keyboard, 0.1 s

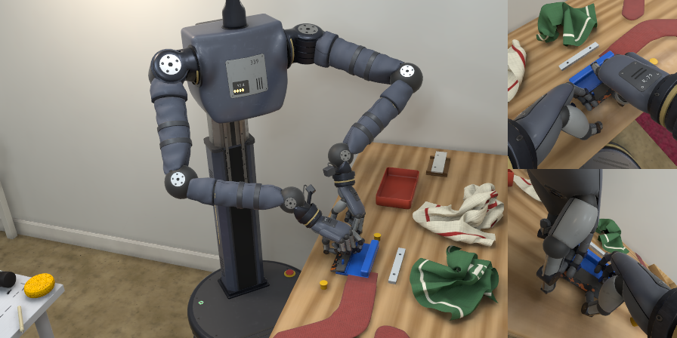R 184 1016 1331, 21 97 -9, 91 -23 -35, 26, tips 16 18 107, 16 76 108, 6 43 74, -10 40 66, -22 39 59. L 176 992 1407, -46 88 -11, -76 -33 56, 31, tips 15 -24 125, 24 -70 126, 7 -69 125, -10 -40 66, -22 -39 60. Camera 1025, -3 48 88, 100 7 0

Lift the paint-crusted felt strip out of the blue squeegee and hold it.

R> f1 x6 thumb 0 1 0 index 0 -2 0
